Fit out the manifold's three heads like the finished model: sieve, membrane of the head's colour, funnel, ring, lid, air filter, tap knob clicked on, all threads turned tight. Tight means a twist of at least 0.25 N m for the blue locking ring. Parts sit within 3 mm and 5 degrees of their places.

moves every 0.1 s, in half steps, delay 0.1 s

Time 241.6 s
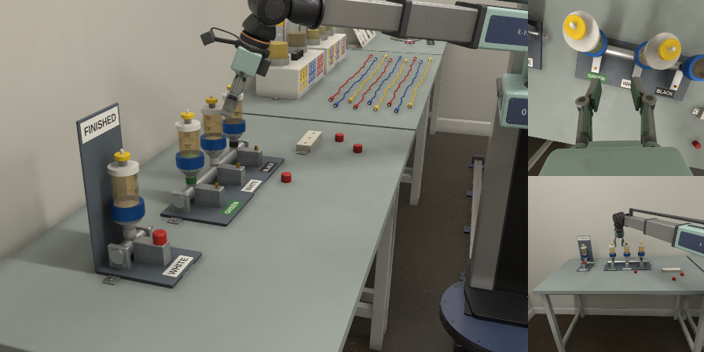C522 R487591563465594504511500599044e530541569

R596600570500524492500
R594600570498522491500
R592600568498522491500
R585600562498518491500
R575596554499516494500
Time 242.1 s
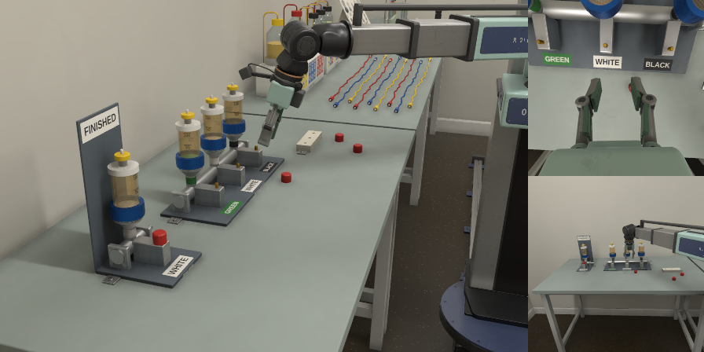C522 R507613577471595507527501596044e547559581

R553586539499512496500
R534568523
R516542509500504498500
R505520503
hold
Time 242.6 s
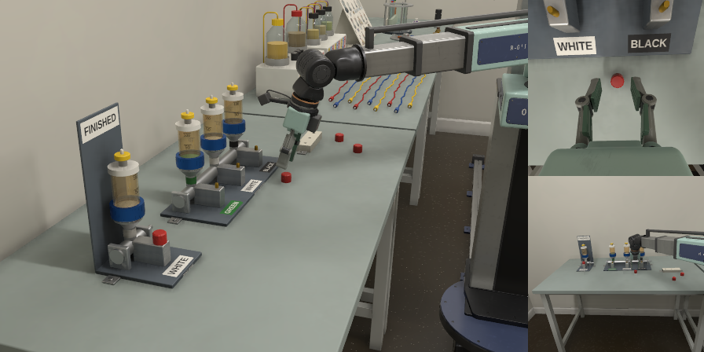C522 R514626582474596509532500595044e553570585

hold
hold
R502522500
R504542499
R504552499
R502544498
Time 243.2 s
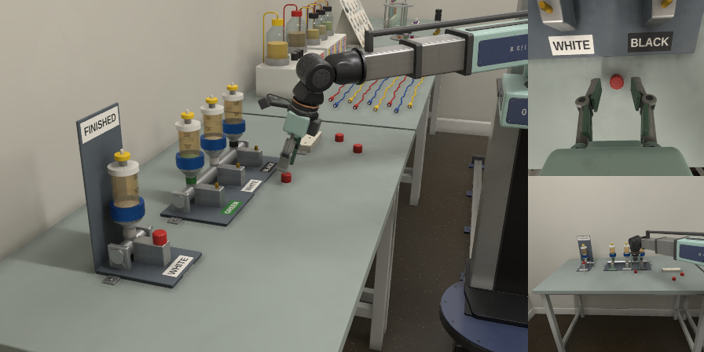C522 R514630582474596509532500595044e553575585

R502526500
R502514500
hold
hold
R498500500500500500468
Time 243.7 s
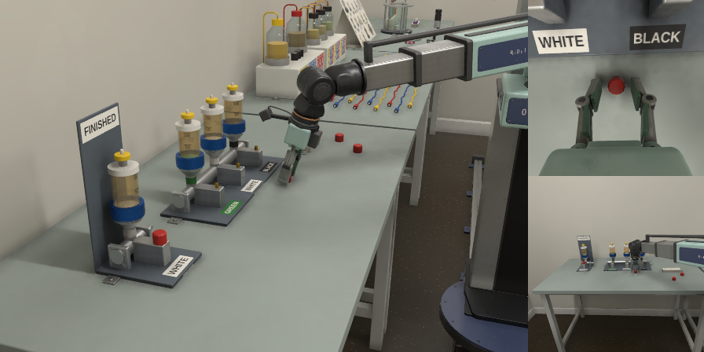C522 R515635582474596509532500595044e553578585

hold
hold
R500500500
hold
hold
hold
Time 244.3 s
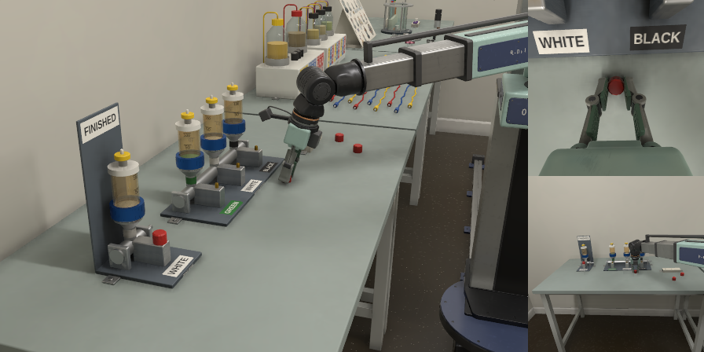C522 R515635582474596509532500595023e553578585

hold
R496476499
R489450496
R464426489
R437418479
R410420471
R397430467
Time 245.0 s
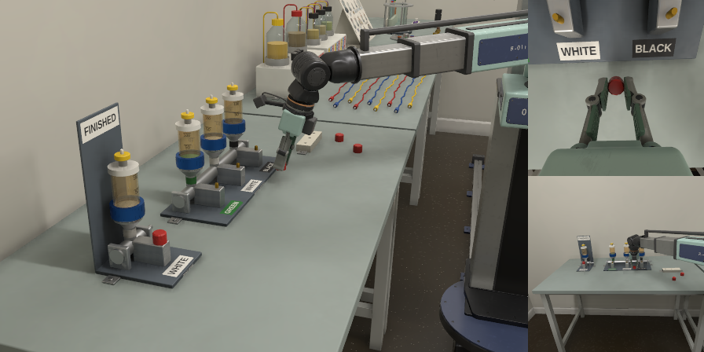C522 R508623580474596509532500595023e544566582

R393446466
R399464467
R425496477
R454520487
R481524494
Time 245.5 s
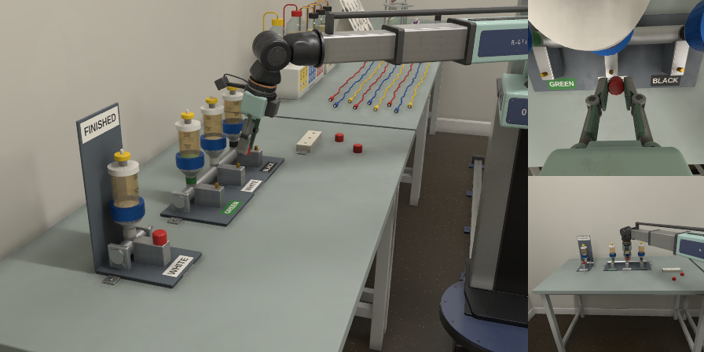C522 R488615574474596509532500595023e526561576

R494516499
hold
hold
R500500500
hold
R500502500
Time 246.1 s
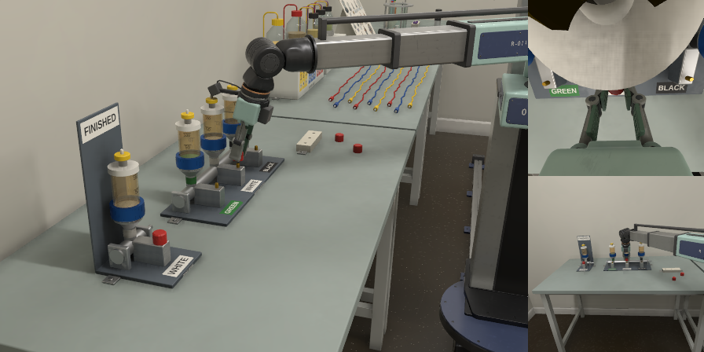C522 R486618573474596509532500595023e525563576

R498510500
R498514500
R498516500
R500516500
R500520500
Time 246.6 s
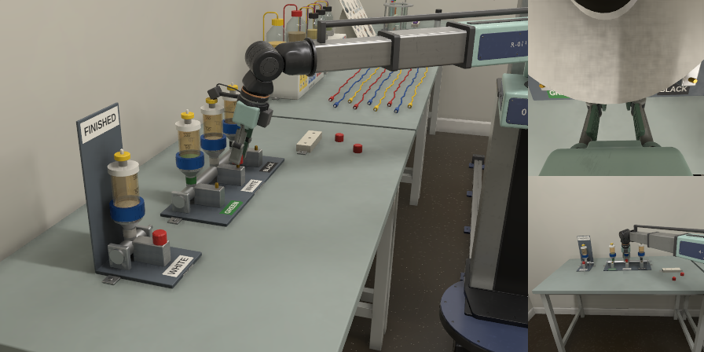C522 R486620573474596509532500595023e525565576

R500518500
hold
hold
R498504500
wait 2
R498510498
R498514498
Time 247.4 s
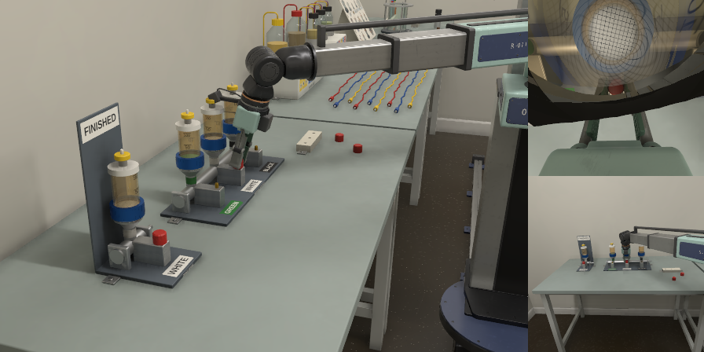C522 R486622574474596509532500595023e525567576

R498520498
R498526500
R498528500
R498530498
hold
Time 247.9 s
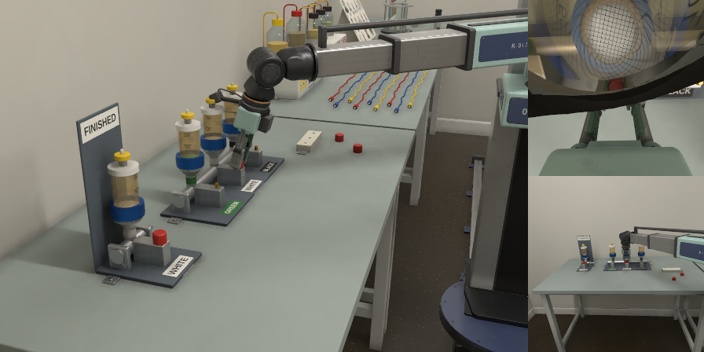C522 R486623574473596509533500595024e525568576

R498526498
R498514498
R498504498
R498498498
R498492498
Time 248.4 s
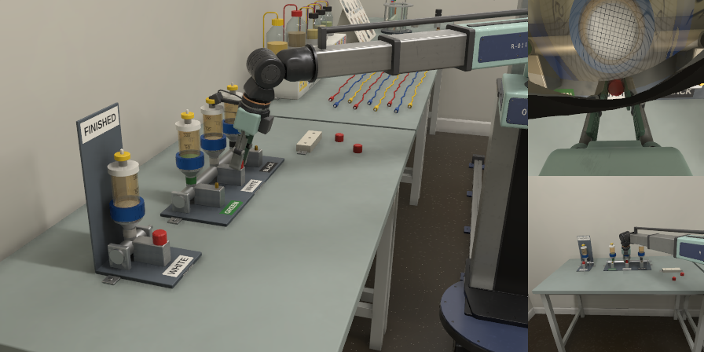C522 R486623574473596509532500595023e525568576

R498490498
hold
hold
R498492498500500500513
hold
R498494498
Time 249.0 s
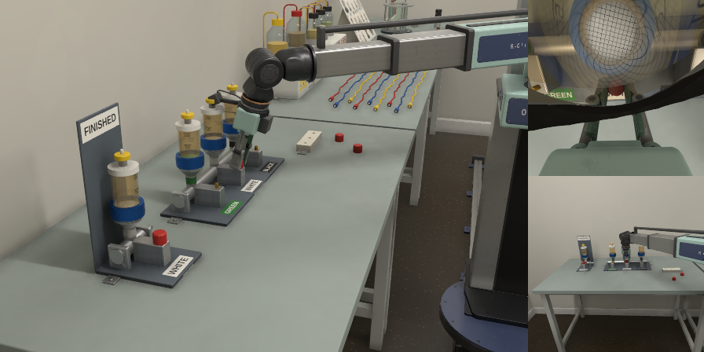C522 R486623574474596509533500595024e525567576

hold
hold
hold
hold
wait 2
R506474499
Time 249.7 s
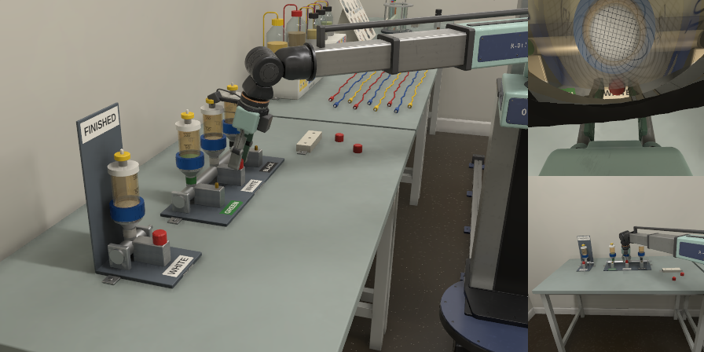C522 R486622573474596509532500595036e525567576

R516450501500502500508
R539438518500508500500
R565448540500518500500
R596472569500530500500
R617492587500540500500
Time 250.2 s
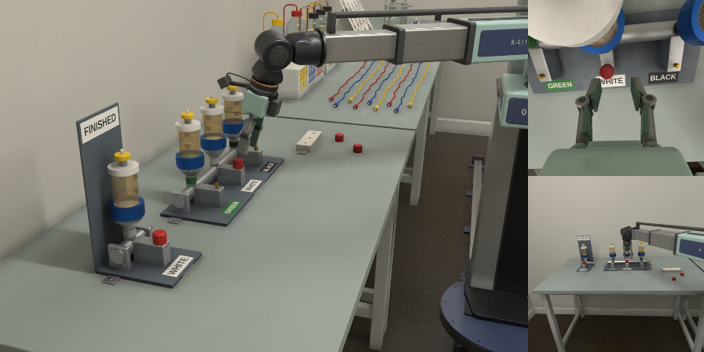C522 R496613579475596511541500591044e534559580

R629506600500548500500
R631512606500552500500
R633516607500556500500
R633516607500560500500
R631516606500562500500
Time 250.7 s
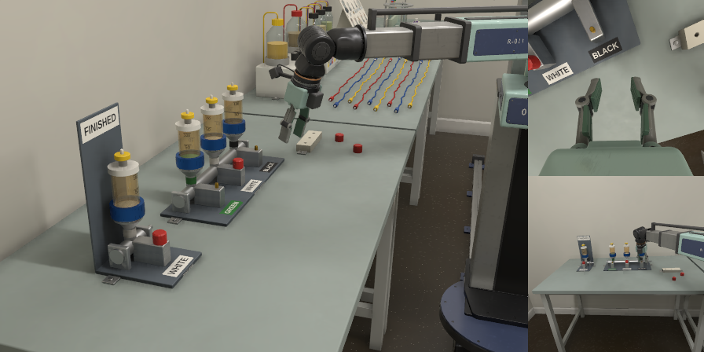C522 R523615601480596519572501570044e559561596

R631516606500560498500
R634516605500558498500
R632518602500554498500
R629522600502550498500
R618530593502542500500
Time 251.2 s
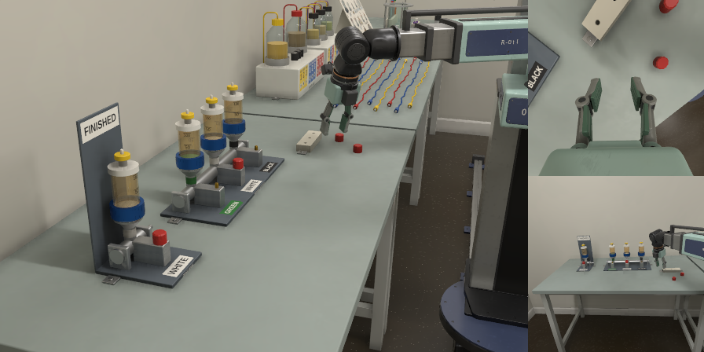C522 R551619623490596525594500534044e581564612

R590538571502530500500
R560544547500520500500
R528534522
R513518509500506498500
hold
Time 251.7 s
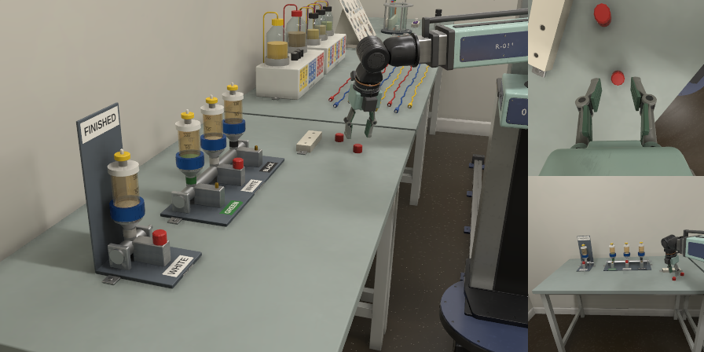C522 R564626633494596527598500520044e592569620

R500500500
hold
hold
R500522500
R500542500
R500552500
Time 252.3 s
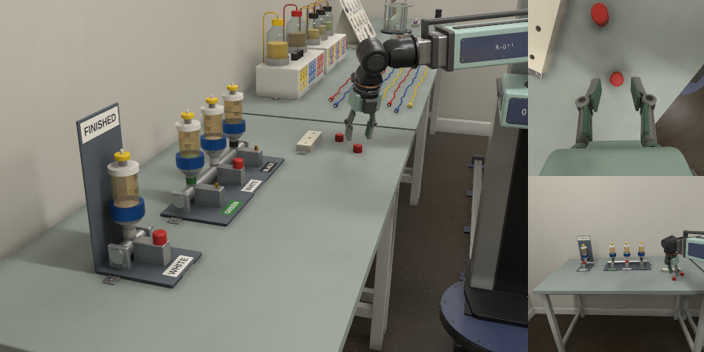C522 R564629633495596527598500519044e592572620

R500544500
R500528500
R500514500
hold
hold
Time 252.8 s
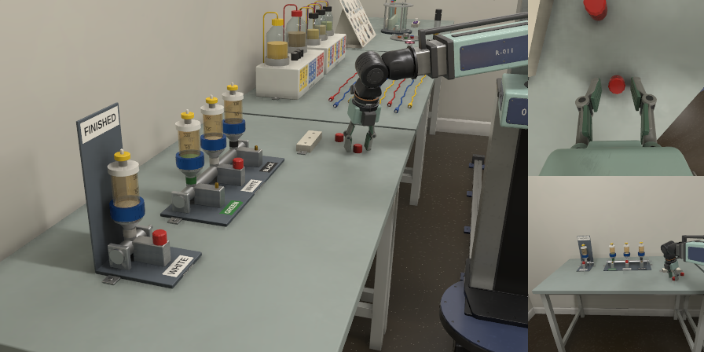C522 R564635633495596527598500519044e592577620

R500500500500500500468
hold
R500502500
hold
hold
hold
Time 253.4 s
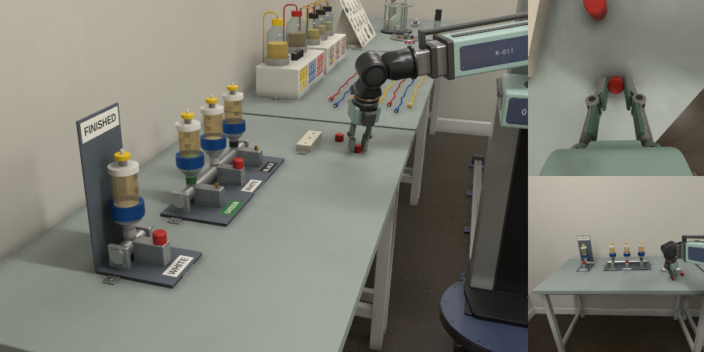C522 R564635633495596527598500519023e592577620

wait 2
R498478500500498500500
R489456496500494500500
R462438484500486500500
R433438470500478500500
R404448458500470500500
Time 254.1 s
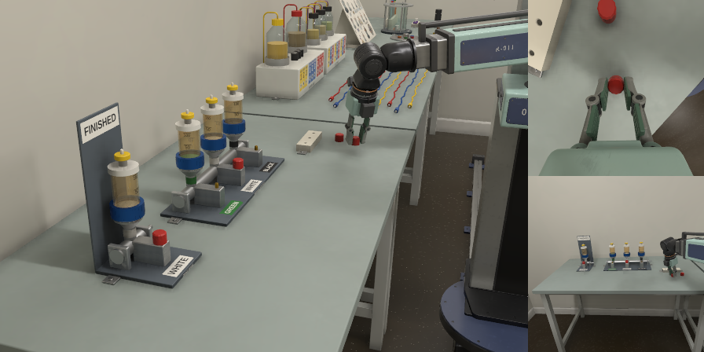C522 R559627631493596527597500526023e588570618

R391460451500464500500
R386468450500460500500
R386472448500456500500
R388472451500456502500
R390474451500456502500
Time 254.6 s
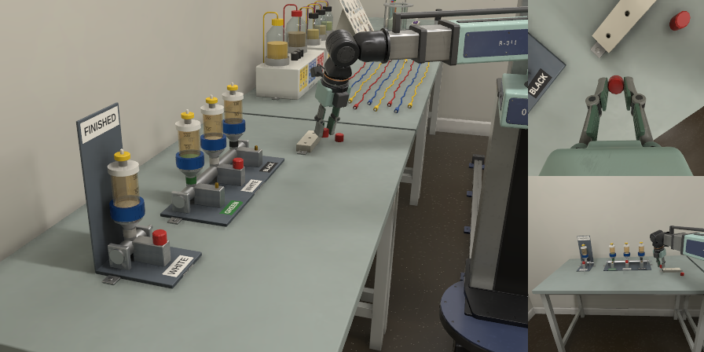C522 R536619620486596524585499552023e568564610

R390474451500456502500
R388474449500456500500
R386474448500456500500
R384476448500458500500
R386486450500464500500
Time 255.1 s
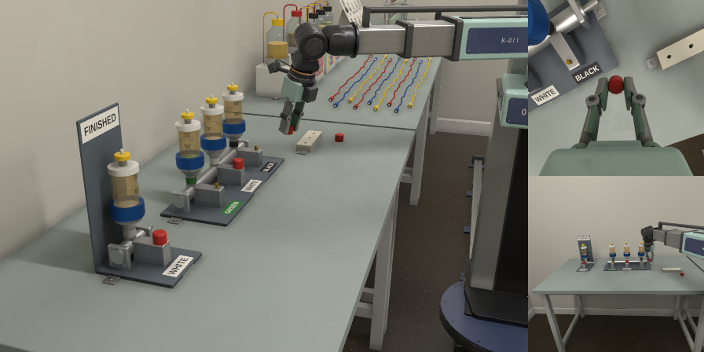C522 R512614610479596518564499577023e548559603

R395498452500470500500
R423518466500478502500
R455532479500486502500
R481530492
R495518497
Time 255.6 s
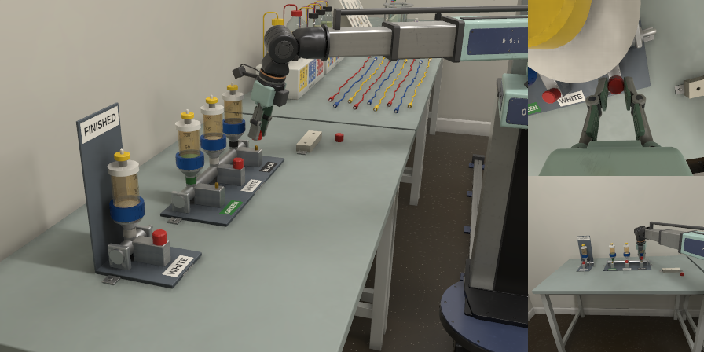C522 R496617603476596515552500586023e535562599

hold
hold
hold
R500508500
R500514500
R500516500
